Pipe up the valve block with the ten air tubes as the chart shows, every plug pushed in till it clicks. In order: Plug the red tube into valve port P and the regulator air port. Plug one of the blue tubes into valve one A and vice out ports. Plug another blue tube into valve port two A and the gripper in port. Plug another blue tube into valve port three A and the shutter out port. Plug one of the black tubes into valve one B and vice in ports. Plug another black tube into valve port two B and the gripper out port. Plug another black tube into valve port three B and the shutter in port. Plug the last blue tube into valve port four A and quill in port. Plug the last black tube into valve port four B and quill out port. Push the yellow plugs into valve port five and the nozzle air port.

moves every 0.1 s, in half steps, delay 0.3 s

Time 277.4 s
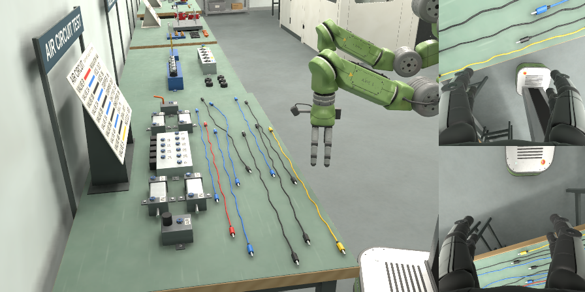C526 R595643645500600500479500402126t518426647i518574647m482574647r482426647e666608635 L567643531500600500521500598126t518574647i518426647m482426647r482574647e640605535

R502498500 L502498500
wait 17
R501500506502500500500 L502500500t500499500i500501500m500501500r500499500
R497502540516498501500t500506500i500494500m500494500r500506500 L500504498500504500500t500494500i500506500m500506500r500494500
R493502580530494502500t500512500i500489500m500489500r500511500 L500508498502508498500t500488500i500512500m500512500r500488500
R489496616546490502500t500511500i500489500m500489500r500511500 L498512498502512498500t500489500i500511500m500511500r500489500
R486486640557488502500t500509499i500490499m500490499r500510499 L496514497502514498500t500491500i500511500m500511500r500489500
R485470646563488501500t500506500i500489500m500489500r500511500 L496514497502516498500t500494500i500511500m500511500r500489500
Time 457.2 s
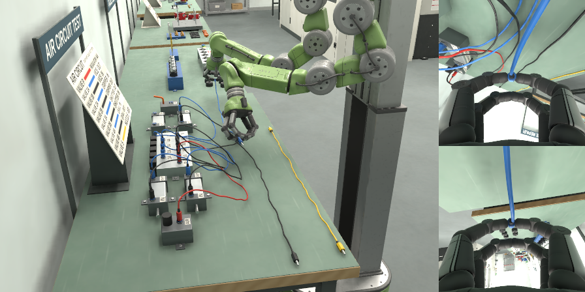C526 R486651751491581558400491497007t518488631i518511631m482505630r482495630e560621685 L509650571510574434586528544008t518511630i518487630m482494631r482504632e575603584

Li498513492
Li498513492
Li498513492
Li498513492
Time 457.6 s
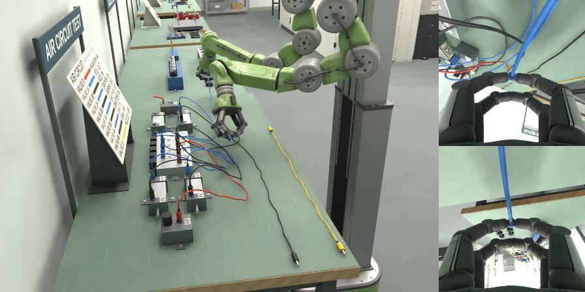C526 R481651756491581558400491497007t518488631i518511631m482505630r482495630e555621689 L504650575510574434586528544008t518511630i518488630m482494631r482504632e571603588

Li498513492
Li498513492
Li498513492
Li498513492
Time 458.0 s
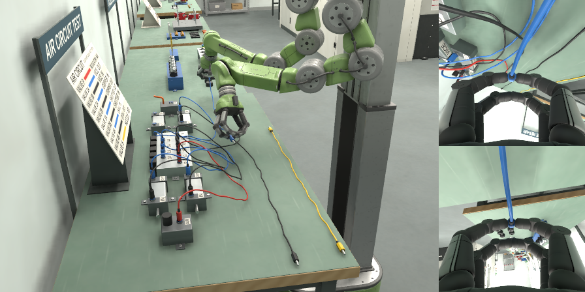C526 R481650755491581558400491497007t518488631i518511631m482505630r482495630e555621689 L504650574510574434586528544008t518511630i518488630m482494631r482504632e570603588

Li497513492
Li497513492
Li497513492
R499494496494502501500 L498496502501496504500i497513492
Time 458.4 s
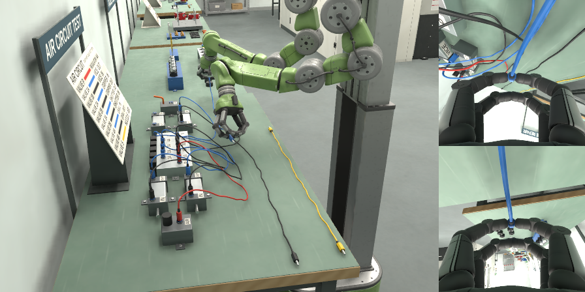C526 R481650755491581558400491497007t518488631i518511631m482505630r482495630e555621689 L504650574510574434585528544008t518511630i518488630m482494631r482504632e570603588

R496486487485504503500 L497490504506490511500i497513492e498502500
R490476476475508505500t500509494i500485490m500487491r500513491 L495484507511482518500i497513492e498506498
R486468465462512507500t500508495i500486491m500488492r500512493e480480511 L490478510515474527500t501492495i497513492e499502496
R480464456456514508500t500510493i500483489m500486490r500514490e479484516 L485474514519470532500i497513492e501498496
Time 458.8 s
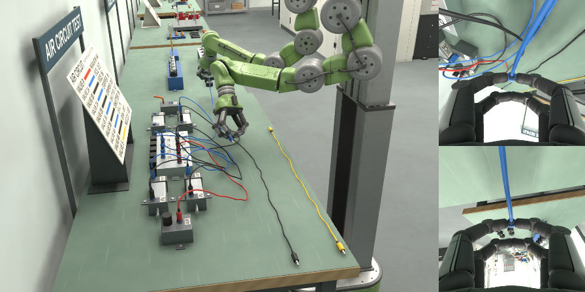C526 R481650755491582557400491498007t518488631i518511631m482505630r482495630e554621689 L504650575510575434585529545008t518511630i518488630m482494631r482504632e570603589

R473466450452516507500t500512492i500481487m500483487r500517488e474484518 L483474515518470534500i497513492e501502496
R459474437452514505500t500514491i500478485m500481485r500519486e472480519 L476472518518468534500i497513492e494500499
R443490424457514504500t500516490i500476483m500478483r500521484 L468472520518468534500i497513492
R431502412461512503500t500517488i500474480m500476481r500523481 L457470525518470534500i497513492
